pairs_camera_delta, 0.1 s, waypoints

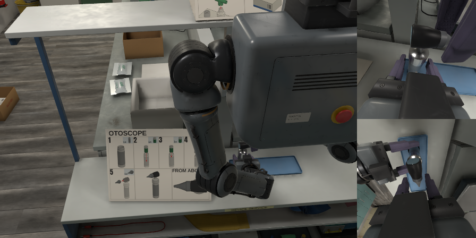R 311 106 1329, 20 74 64, -16 -62 77, 44. L 277 170 1377, -2 -26 97, 100 -4 1, 56. Base. Camera 1077, -2 -78 -63

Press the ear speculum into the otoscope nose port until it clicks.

R: position x=+0 y=-1 z=+0 rotation rx=+0.0 ry=+0.0 rz=+0.1 | L: position x=+0 y=+0 z=+0 rotation rx=+0.0 ry=+0.0 rz=-0.5 | base forward=+0 left=+0 turn_left=+0.0
